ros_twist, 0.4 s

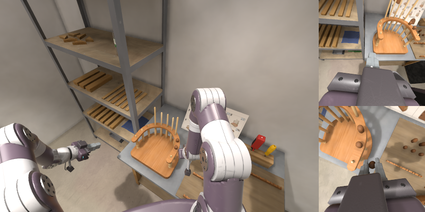R 388 -246 1011, 42 -8 -90, -18 -98 1, 21. L 511 224 1074, 50 -65 -57, -81 -59 -3, 0. Base. Camera 24 -17 1777, 71 -16 -69, -22 -98 0

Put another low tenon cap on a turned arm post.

right_twist: {linear: {x: 0.061, y: 0.153, z: -0.007}, angular: {x: -0.01, y: 0.00, z: 0.45}}
right_gripper: {position: 0.000}
left_twist: {linear: {x: 0.000, y: 0.002, z: 0.000}, angular: {x: 0.00, y: 0.00, z: 0.00}}
left_gripper: {position: 0.000}
cmd_vel: {linear: {x: 0.000, y: 0.000}, angular: {z: 0.000}}
